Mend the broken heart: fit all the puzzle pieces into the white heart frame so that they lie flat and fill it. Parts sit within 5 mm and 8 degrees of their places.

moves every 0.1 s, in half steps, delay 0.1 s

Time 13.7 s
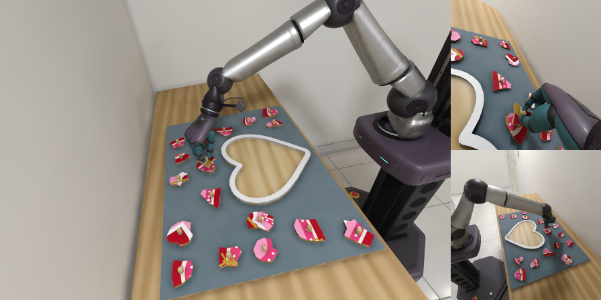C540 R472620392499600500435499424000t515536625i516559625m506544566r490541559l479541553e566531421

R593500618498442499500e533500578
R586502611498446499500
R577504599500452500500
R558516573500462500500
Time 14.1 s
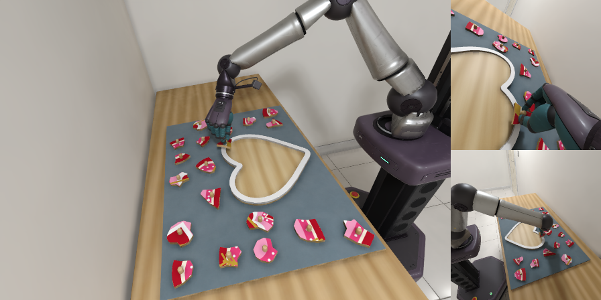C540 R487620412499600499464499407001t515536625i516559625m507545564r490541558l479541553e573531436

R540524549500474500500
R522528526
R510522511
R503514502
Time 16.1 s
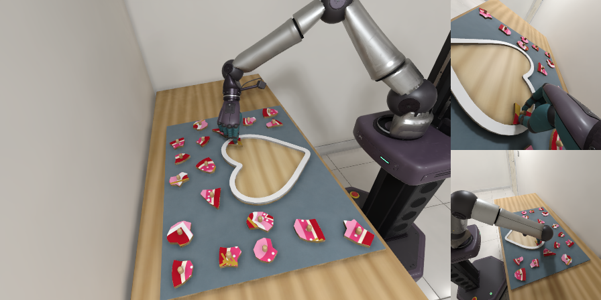C540 R494629421500600501479501402001t515536625i516559625m507545564r490541558l479541553e573534443

hold
hold
hold
hold
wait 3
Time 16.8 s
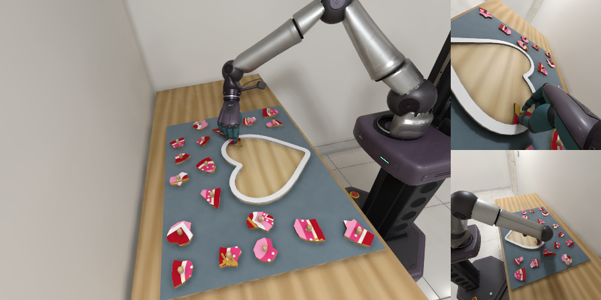C540 R494629421500600501479501402001t515536625i516559625m507545564r490541558l479541553e573534443

hold
R503496499t501504499i501496499
R503494499t500499500i500499500
Rt500498500i500502500
R501492498t500496500i499504500
R501486498t500490500i499509500m500500502r500500502l500500502
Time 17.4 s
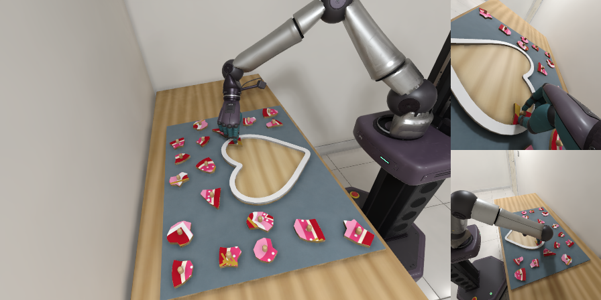C540 R494629421500600501479501402004t515534625i516560626m507545564r490541558l479541553e573534443

R499476497t500491500m500499505r500500503l500500503
R492468490500506500500t500495500i500504500m500500504r500500504
R479464477500514500500m500499506r500500504l500500503
R452470453500528500500i500499500m500499505
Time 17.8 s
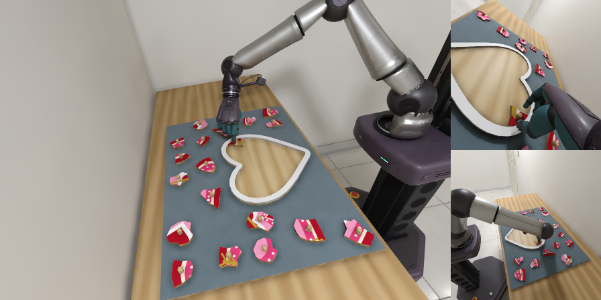C540 R493625420500600501477501403016t515526625i515568626m507544568r490541562l478541555e574533442

R429480433500540500500
R413490416500550500500m500500502r499500502l500499501
R411496413499552502500m500500502
R417500419499550502500l500499501
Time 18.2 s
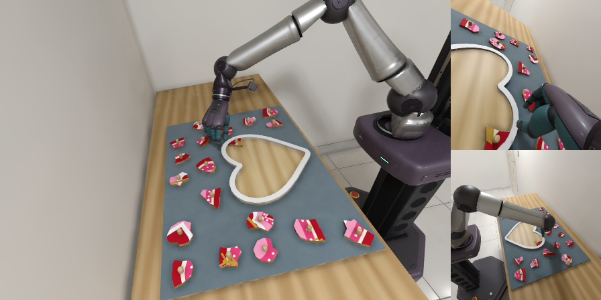C540 R481622408501600501454501411015t515526625i515568626m507543573r490541564l478540558e570532435

R427504428499544502500r500499501
R446514447499532502500l501500501
R465522466501522503500l501500501
R482524484
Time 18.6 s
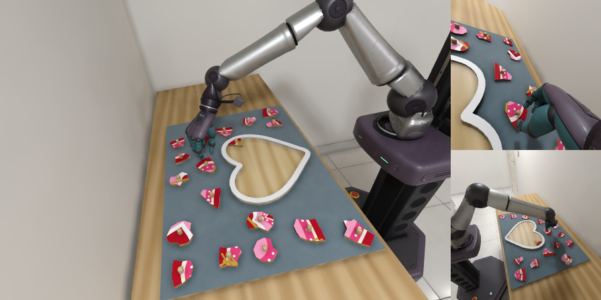C540 R469623396501600500434500425014t515526625i515568626m507543574r490540566l479540559e565534426

R494520494l500499501
hold
hold
hold
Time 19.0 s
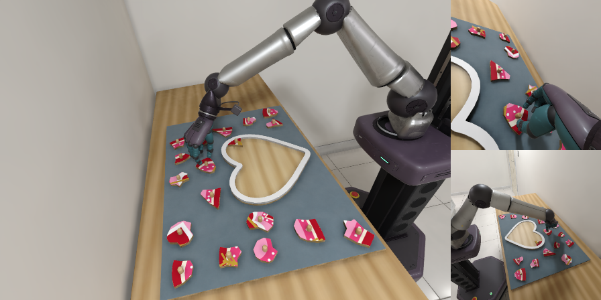C540 R467626395500600500432500427014t515526625i515568626m507543574r490540566l478539560e563536424

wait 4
R502514501t500507500i500494500
R503528499
R503530499t500507500i500493500
R500518500t500506500i501493500
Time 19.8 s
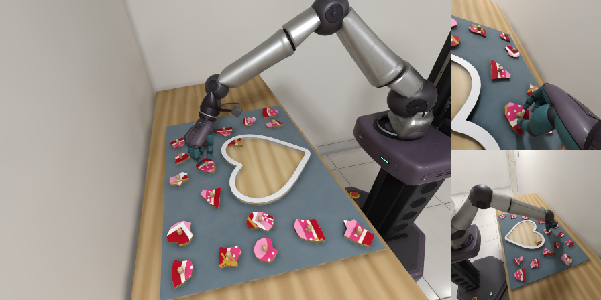C540 R467629395500600500432500427006t515532625i515563626m507543574r490540566l478539560e561537425

Rt500506500i501493500
R502500501t500504499
Rt500506498i501495498m500500499l501500499
Rt501509496i502492496m500500497r500500497l501500497
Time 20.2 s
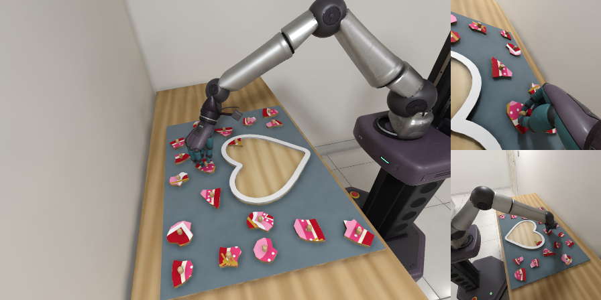C540 R467631395500600500432500427001t515534626i516559627m507543574r490540566l478539560e561538425

R502490501t501509497
R503474502t500510497i501490497m500500497r500500497l501500497
R508450505500494500500m500500497r500500497l501500497
R520438510500482500500
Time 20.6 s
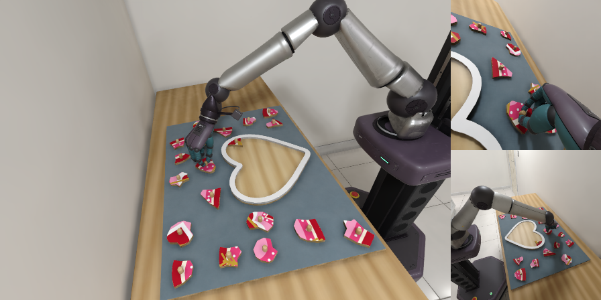C540 R467629395500600500432500427000t515535624i516558625m507543571r490540563l479539557e562537425

R537446521500464500500t501509497m500500497r500500497l500500498
R554468530498446499500
R565486536498436499500m500500497r500501498l500501499
R570496540497432501500
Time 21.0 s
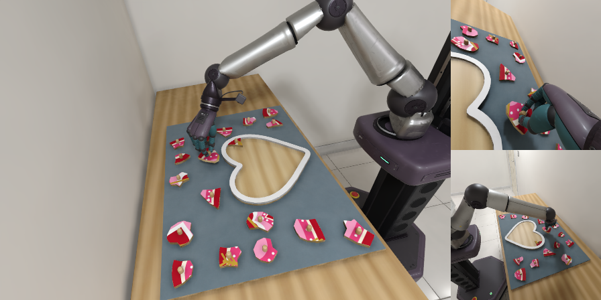C540 R474621399500600500450500413000t515535624i516558626m507543568r490540560l479539554e566535431

R570498540497432501500
R570500540498432499500t502510498m500501498r500501499l500501499
R563502535498438499500
R557506529500444500500e499510513
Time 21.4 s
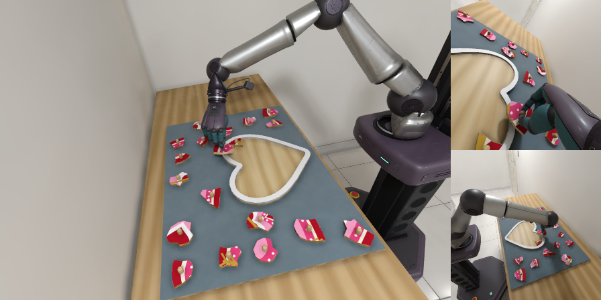C540 R484620405500600499484499401001t515535624i516558626m507544566r490541559l479540553e567536436

R543514522500458500500t501510497r500501499
R529522514500472500500
R516526508
R508522503
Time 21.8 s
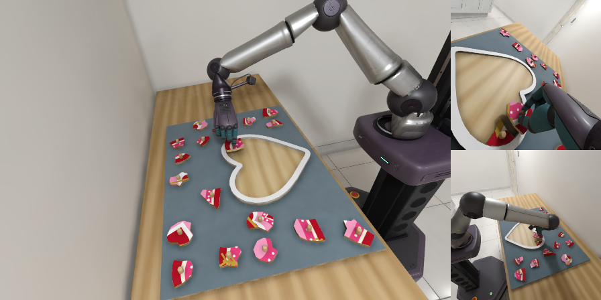C540 R492622409500600499512499401001t515535625i516558626m507545565r490542558l478541552e567538439

R504512500
hold
hold
hold
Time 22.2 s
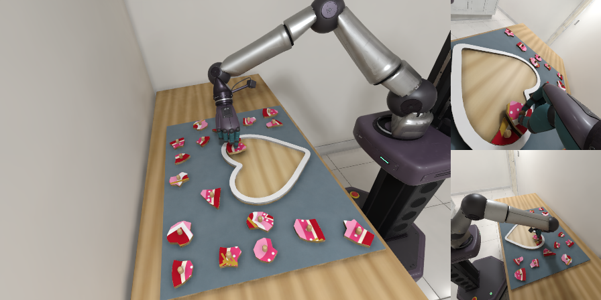C540 R493626410500600499514499401001t515535625i516558626m507545565r490542558l478541552e566539439

R500500500
hold
hold
R503498499
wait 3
R502500501500496500500
R502504501501492498500
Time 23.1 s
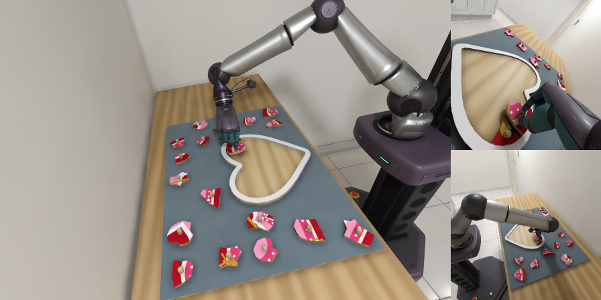C540 R493626410500600499514499401001t515535625i516558626m507545565r490542558l478541552e566539439

R502508501
R503510499
R503510499500498500500
R503510499
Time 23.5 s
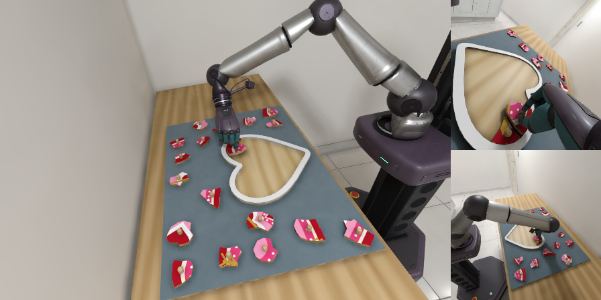C540 R493627410501600499518499402001t515535625i516558626m507545565r490542558l478541552e564541439

R498508503
R495506504
R495504504
hold
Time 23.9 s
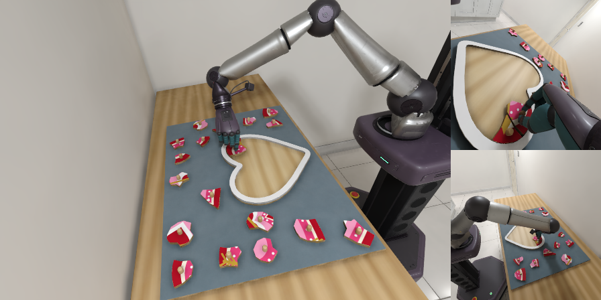C540 R493629410501600499518499402001t515535625i516558626m507545565r490542558l478541552e564542439

R500502500
hold
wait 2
R502496501t500505499i501495499
Rt500500501i500499500
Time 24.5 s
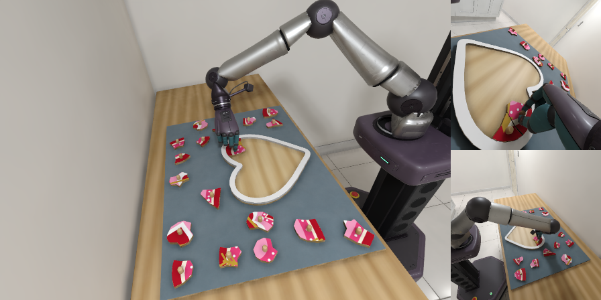C540 R492629410501600499518499402001t515535625i516558626m507545565r490542558l478541552e563542439

R502494501t500498500i500502500
R503492499t500496499i499504499
R503484499t500490499i499510499m500500502r500500502l500500502
R503476502t500491499m500501504r500500503l500500503
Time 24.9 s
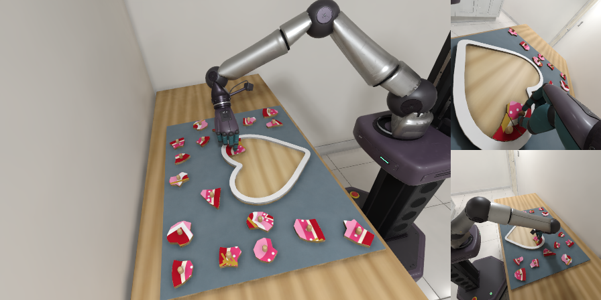C540 R492628410501600499518499402005t515532625i515561626m507545565r490542558l478541552e563542439

R510466514t500495500i500505500m499501504r500499504l500499503
R523464531m499499506r500500504l500500503
R548470566t500501500i500499500l500500502
R568480598500498500500m500499504r500500502l500500502
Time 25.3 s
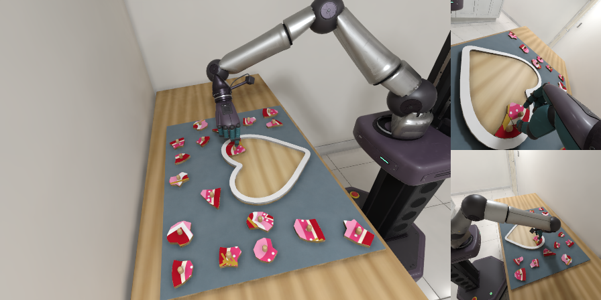C540 R494623414501600499518499402016t515525625i515569626m506544571r490541562l478540556e566539440

R580490620r500500502
R586496626500496500500i500499500m500500502
R587498624r500499501l501500501
R587498624r500499501
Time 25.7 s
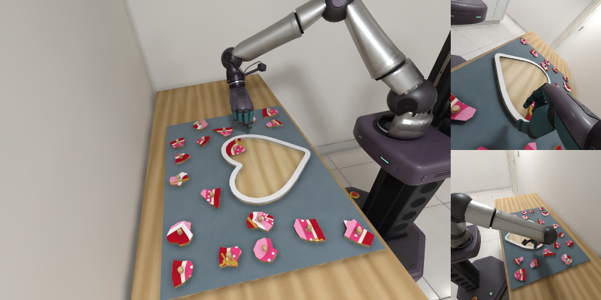C540 R508621434500600499520499402015t515526624i515568626m506543574r490542565l478540558e576534447

R587498624502498501500l500499501
R585500623r500499501l500499501
R580502613503496499500
R570506599
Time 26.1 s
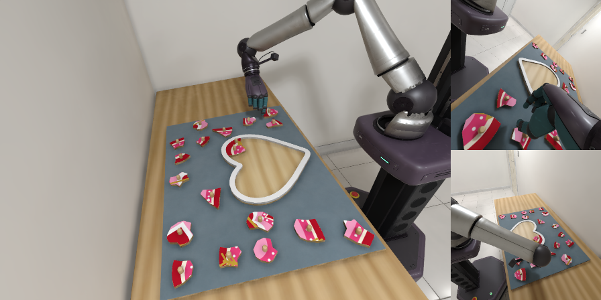C540 R522621456499600499521500402014t515526624i515568626m506543574r490540566l478539559e586532454

R553514574
R535522549
R518524523
R508520510500500500500
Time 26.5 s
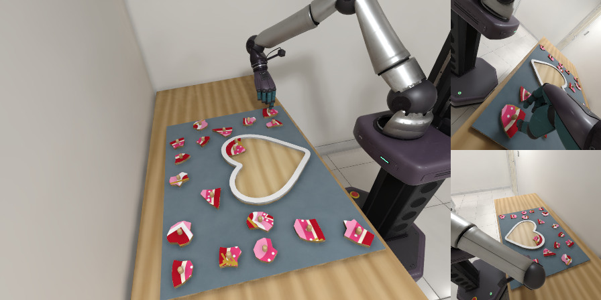C540 R531624469500600500522500402014t515526624i515568626m506543574r490540566l478539559e590533458

R502512501
R501504498
hold
hold
hold
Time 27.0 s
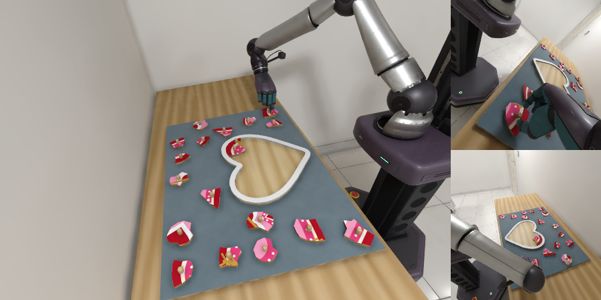C540 R531627470500600500522500402014t515526624i515568626m506543574r490540566l478539559e590534460

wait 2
R503514499t500505500i500494500
R503526499
R504528498t500505500i500494500
R504516498t500504500i501494500
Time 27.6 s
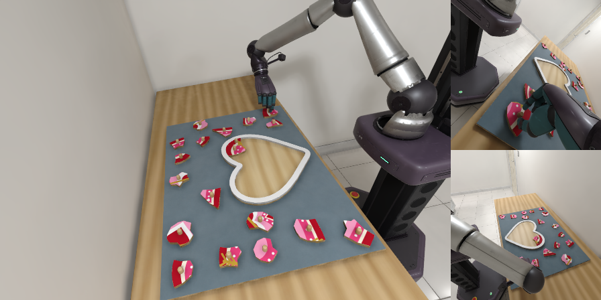C540 R531630470500600500522500402007t515531624i515562626m506543574r490540566l478539559e589535460

Rt500504500i501494500
Rt500504500i501494500
Rt500501500
Rt500504499i500494498m500500499r500500499
